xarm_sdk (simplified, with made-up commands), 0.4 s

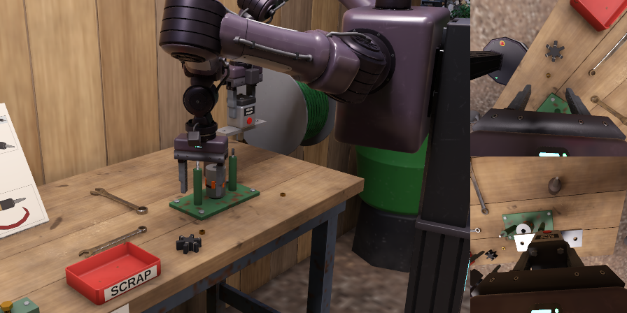R 420 -48 228, 0 0 -100, -27 -96 0, 56. L 391 207 110, 0 0 -100, 96 27 0, 70. Base. Camera -168 1164 578, 42 -84 -33, -89 -45 1
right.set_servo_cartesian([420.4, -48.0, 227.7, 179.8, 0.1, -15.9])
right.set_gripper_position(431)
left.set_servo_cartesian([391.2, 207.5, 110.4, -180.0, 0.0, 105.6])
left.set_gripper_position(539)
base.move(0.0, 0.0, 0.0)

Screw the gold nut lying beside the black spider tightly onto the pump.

right.set_servo_cartesian([445.8, 29.7, 221.8, 180.1, -0.1, -15.9])
right.set_gripper_position(354)
left.set_servo_cartesian([390.1, 212.1, 68.2, -180.2, 0.0, 112.3])
base.move(0.0, 0.1, 0.0)
